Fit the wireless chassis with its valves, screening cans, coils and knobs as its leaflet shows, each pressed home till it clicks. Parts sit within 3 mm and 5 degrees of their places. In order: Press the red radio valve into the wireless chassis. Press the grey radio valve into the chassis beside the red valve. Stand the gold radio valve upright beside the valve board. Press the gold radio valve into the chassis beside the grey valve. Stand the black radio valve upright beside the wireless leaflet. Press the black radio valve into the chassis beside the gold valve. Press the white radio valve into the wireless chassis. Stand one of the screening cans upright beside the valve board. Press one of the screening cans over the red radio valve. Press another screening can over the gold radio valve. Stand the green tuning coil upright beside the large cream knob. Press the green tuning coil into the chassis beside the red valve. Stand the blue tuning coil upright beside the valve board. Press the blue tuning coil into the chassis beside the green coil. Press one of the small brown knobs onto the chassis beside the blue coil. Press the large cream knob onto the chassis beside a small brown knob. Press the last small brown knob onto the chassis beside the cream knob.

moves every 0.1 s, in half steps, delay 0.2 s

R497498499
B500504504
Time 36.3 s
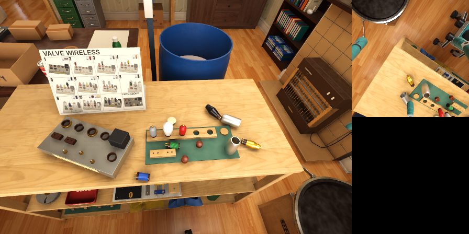C553 R635583292500600500402500482175t500404700i583548700m417548700e649521201

B498514514
R495496498 B496529527
B493544540
B492555551
B490562558
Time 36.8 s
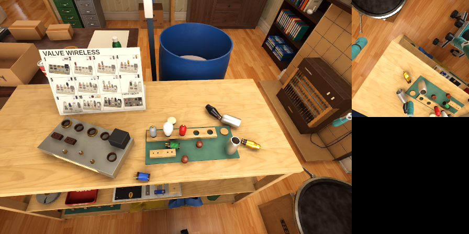C553 R625584296499600500403499478175t500404700i583548700m417548700e644521205

B489564561
B489562560
B490556555
B492547547
B494536537
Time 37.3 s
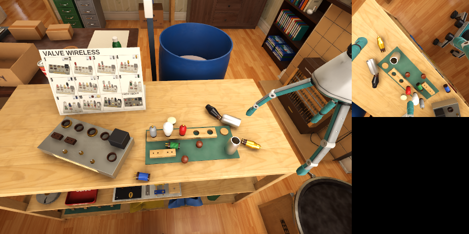C553 R569582305501600500409501458175t500404700i583548700m417548700e611521220

B497522523
hold
hold
hold
hold
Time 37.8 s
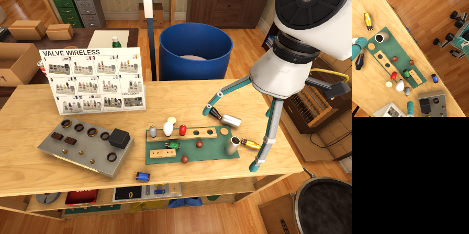C553 R547582306501600500413501450175t500404700i583548700m417548700e592521226

hold
hold
hold
hold
hold
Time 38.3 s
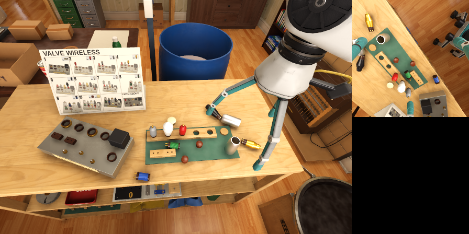C553 R549583307500600500413500450175t500404700i583548700m417548700e593521226

hold
hold
R499502498
R498512496e498498496
R498526496e495502493
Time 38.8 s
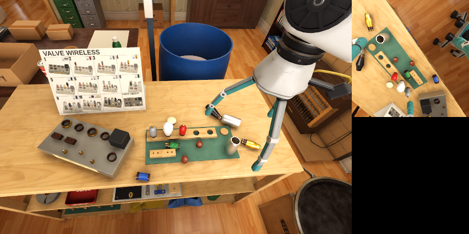C553 R548583306500600500413500450175t500404700i583548700m417548700e592521226

R498542496e495514493
R497558497e493520494
R497560499e494530496
R499560498e494534496
R499556498e495540498
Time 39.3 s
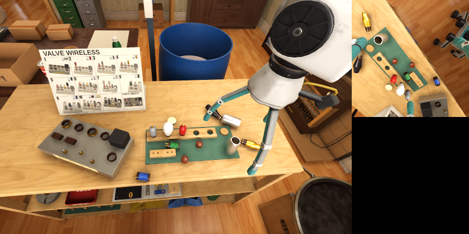C553 R548591306500600500413500450175t500404700i583548700m417548700e592522225

R498554496e495542498
R497554499e495544498
R497556499e495546498
R497558499e496546500
R497554497e496542500
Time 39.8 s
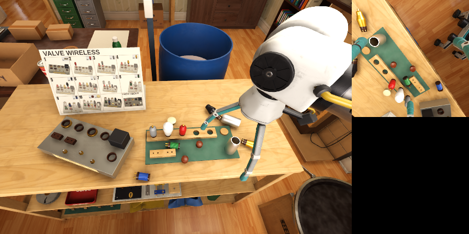C553 R548602306500600500413500450175t500404700i583548700m417548700e591529225

R498548496e496538500
R498542496e493536499
R499546498e493540499
R499550498e491542500
R499552498e490542498
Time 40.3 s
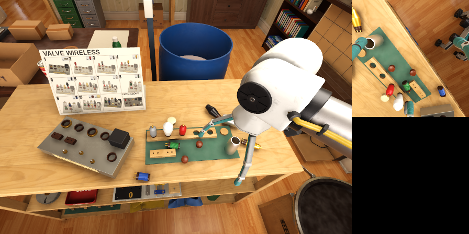C553 R548613306500600500413500450175t500404700i583548700m417548700e590537224

R498544496e489542496
R498530496
hold
hold
hold
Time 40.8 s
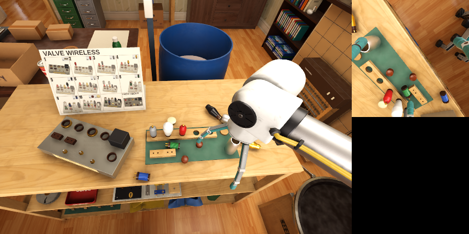C553 R548622306500600500413500450175t500404700i583548700m417548700e588545223

hold
R497500499
R498502501501502502500
R498506505500502504500e504522509
R497512512501504506500e508536514
R495518519500506509500e511554526
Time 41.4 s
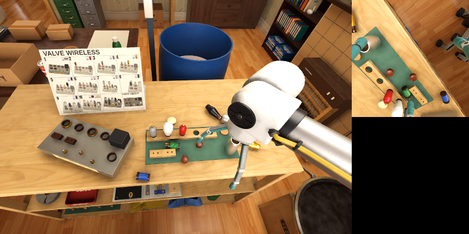C553 R548622306500600500413500450175t500404700i583548700m417548700e588545223

R493524529498508510500e513566534
R487530536497508512500e510574544
R482536543497508512500e504580555
R472536550497506512500e499582562
R463534555496506511500e491584574
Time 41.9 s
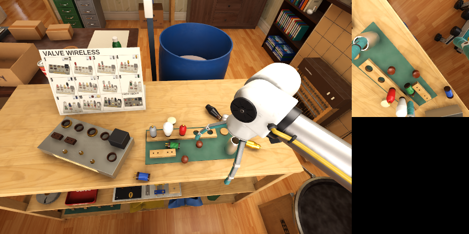C553 R547627311493600499411493454175t500404700i583548700m417548700e590555227

R453530562495504509500e482582584
R445524570496502506500e473576593
R438516573495502504500e463562599
R434504575498500501500e456544598
R432492574498500496500e448528599
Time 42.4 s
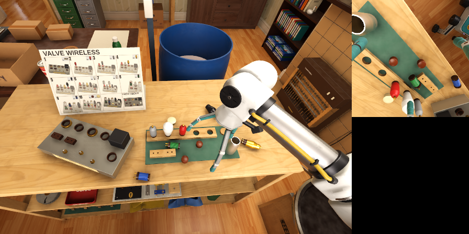C553 R539633323486599496411485457175t500404700i583548700m417548700e588571241

R434480573501498493500e443516595
R435468570502498490500e440506592
R441458565503500488500
R447450558505500487500
R455448552507502486500
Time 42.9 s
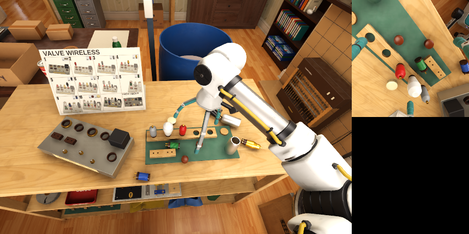C553 R526631338489599495411487457175t500404700i583548700m417548700e579577260

R463448545507500486500
R471452534508502488500
R478458525507500490500
R486468517506502493500
R491478508
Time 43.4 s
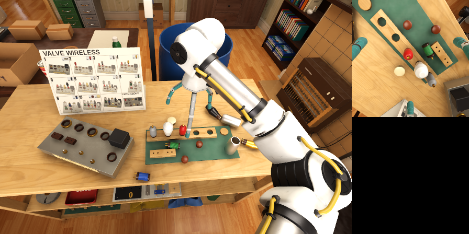C553 R519622349497600498410497457175t500404700i583548700m417548700e568577274

Re495476502
Re500478500
Re501478497
Re501478497
Re501478497
Re501478497
Re501478497
hold
R498496495
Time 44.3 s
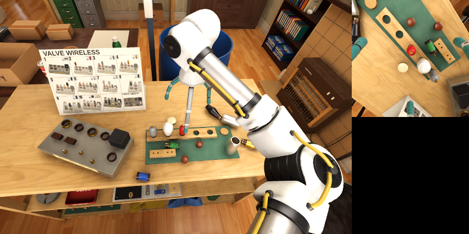C553 R518619351500600500409500458175t500404700i583548700m417548700e565576277

R497494493
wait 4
R498490496t500505500i495497500m505497500
Rt500511500i491495500m509495500
R498508496t500512500i490494500m510494500
R498536496499498498500t500511500i491495500m510495500
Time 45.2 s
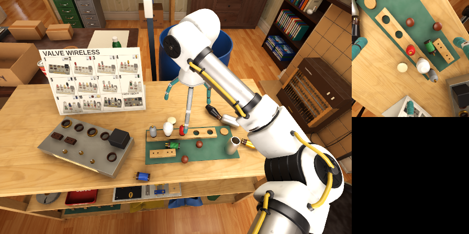C553 R518619350500600500409500458175t500405700i582547700m418547700e565576276

R500558496t500511500i490495500m510495500
R501570497t500511500i490495500m509495500
R501574497t500511500i491495500m509494500
R501574497t500511500i491494500m509494500
R500572496t500511500i491494500m510494500
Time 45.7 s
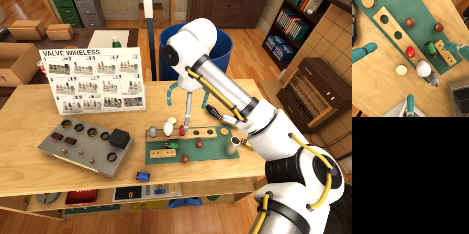C553 R518625350500600500410500457138t500425700i565538700m435538700e566578276

R498564496t500511500i490494500m510495500
R498544496t500511500i490494500m510494500
R498524496t500511500i490494500m510494500
Rt500512500i490494500m510494500
Rt500512500i490494500m510494500
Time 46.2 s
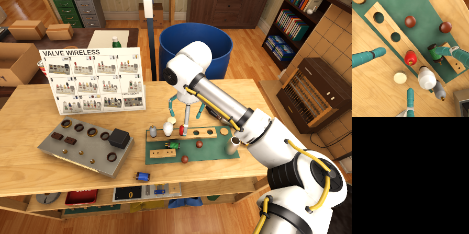C553 R518639350501600499410500457103t500443700i551529700m450529700e568580274

Rt500512500i490494500m510494500
Rt500511500i489494500m510494500
Rt500504499i495498499m504498499
Rt500510498i487493498m513493498
R499500498t500504500i497498500m503498500
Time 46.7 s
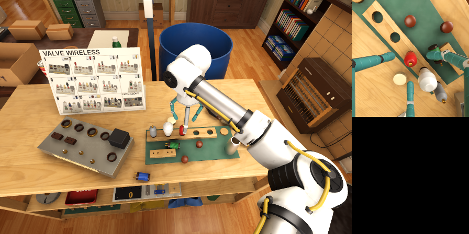C553 R518641350500600500410500457066t500462700i535520700m465520700e568580274

R499512498t500504501i497498501m504498501
R497528499501502502500t500503501i497498501m503498501
R497544497t500505500
R497552497t500505500i495497500m505497500
R498546496t500505500i495497500m505497500
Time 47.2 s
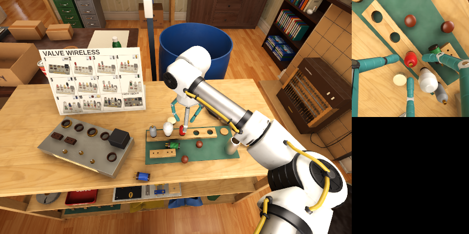C553 R518642350500600500410500457049t500469700i527516700m473516700e568581273

R498536496t500505500m505497500
R498520496t500505500i495497500m505497500
Rt500505500i495497500m505497500
Rt500505500m505497500
Rt500501500i499500500m501500500
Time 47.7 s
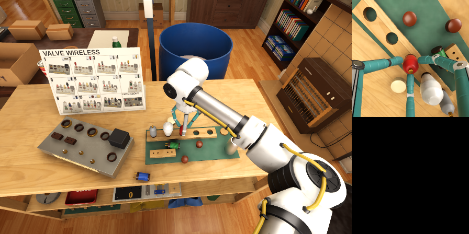C553 R517651350500600500409500458032t500478699i519511700m481511700e568582273

Rt500508497i489494496m511494496
Rt500516494i479488491m522488491
Rt500522492i472483487m529483487
hold
Rt500520493
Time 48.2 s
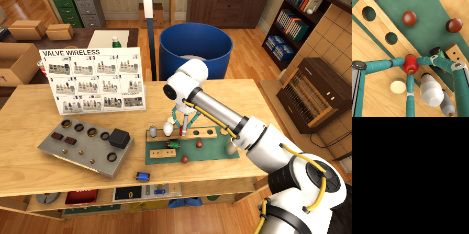C553 R517652350500600500409500458026t500481699i517510699m483510699e568582273

Rm528484488
hold
hold
hold
R499492498
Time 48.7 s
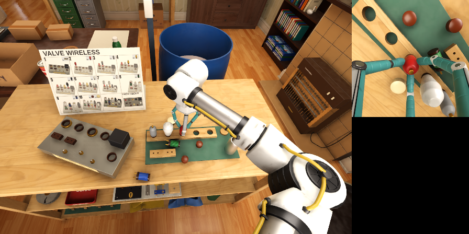C553 R517652350499600500409500458025t500482698i516510699m483510699e568582273

R499474498t500516495i476486490m524487490
R499450498t500513496i480488492m520489492
R498416496
R496390495
R485380496e482480519
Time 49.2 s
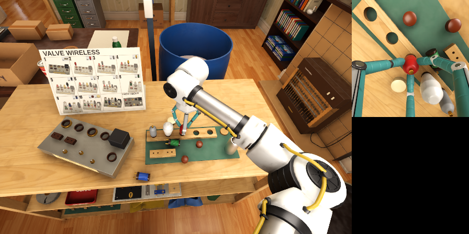C553 R517650350500600500409500458025t500482698i516510699m483510699e568582273

R466380497e471480528
R429392498e450480546
R393406501
R363424501
R345438500
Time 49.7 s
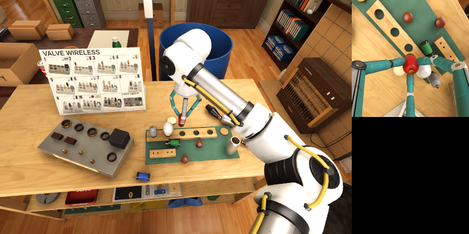C553 R513628350499600500409499458025t500482698i517510699m483510699e565578277

R336452500e394476568
R331462498e395462559
R329472499e389452555
R327480499e387452547
R328486501
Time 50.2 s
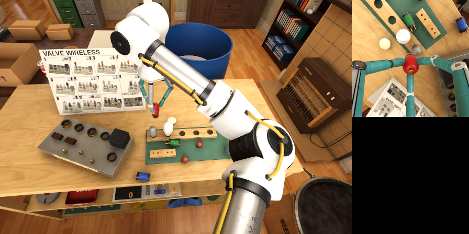C553 R485617352500600500409500458025t500482698i517510699m483510699e546575290

R328490501t500513496m521490492e371462539
R327496499e363472532
R327502499e359480527
R327506499e351492519
R329516499e344496512
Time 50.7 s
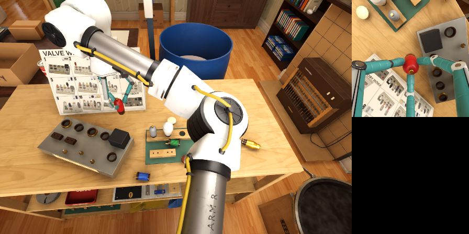C553 R451614353500600499409500458025t500482698i517510699m483510699e522566299

R330520500
R332526500
R335540498t500515496i476487491m523488491
R339552501t500517494i474486489m526486489
R356566500t500519493i471484487m529484487
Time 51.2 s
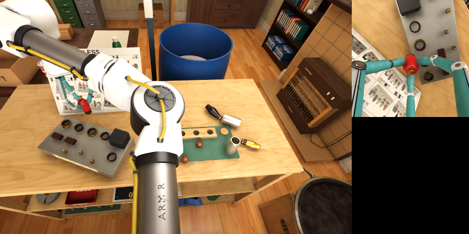C553 R418617354500600499409500458025t500482698i517510699m483510699e491564301

R381574498
R418576497
R454568499
R479546498t500515496i475486490m525487490
Rt500512497i480489492m521490492
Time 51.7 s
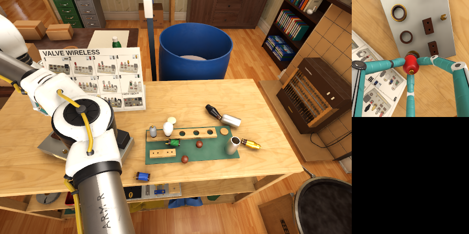C553 R393629354500600499409500458025t500482698i516510699m483510699e460569294

hold
Ri479489492
hold
hold
hold
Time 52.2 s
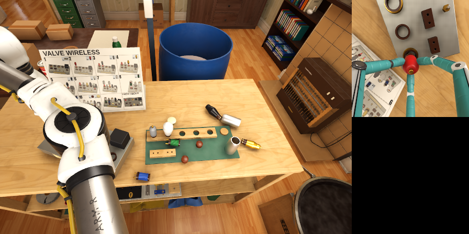C553 R388636355500600500409500458025t500482699i517510699m483510699e458572293

hold
hold
R501498493
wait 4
R499498503497500497500
R499500503491500495500
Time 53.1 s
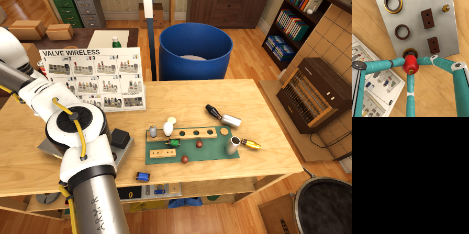C553 R388636354500600500409500458025t500482699i517510699m483510699e458573293

R500504500
R500506491
R505508491t500515495i476487490m524488490
R507510495t500512496i479489492m521490492
R505516496
